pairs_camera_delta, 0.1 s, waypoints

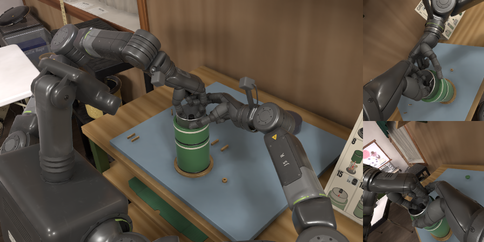R 39 -19 955, -89 27 37, 16 -58 80, 84, tips 15 -3 124, 24 96 125, 6 97 125, -10 40 66, -21 39 60. L 26 -17 962, 6 81 59, -97 18 -14, 11, tips 15 -29 124, 15 -65 125, 7 -44 74, -10 -40 66, -21 -39 60. Base. Camera 745, -6 -81 -59

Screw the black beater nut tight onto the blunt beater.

R: position x=-4 y=+0 z=+0 rotation rx=+0.1 ry=+0.2 rz=-0.3 grip=-13 thumb thumb_x=+0 thumb_y=+7 thumb_z=+0 index index_x=+0 index_y=-8 index_z=+0 middle middle_x=+0 middle_y=-5 middle_z=+0 ring ring_x=+0 ring_y=+0 ring_z=+0 little little_x=+1 little_y=+0 little_z=+0 | L: position x=-1 y=+0 z=+0 rotation rx=-0.7 ry=-8.5 rz=-6.1 grip=+1 thumb thumb_x=+0 thumb_y=+0 thumb_z=+0 index index_x=+0 index_y=+1 index_z=+0 middle middle_x=+0 middle_y=+0 middle_z=+0 ring ring_x=+0 ring_y=+0 ring_z=+0 little little_x=+0 little_y=+0 little_z=+0 | base forward=+0 left=+0 turn_left=+0.0
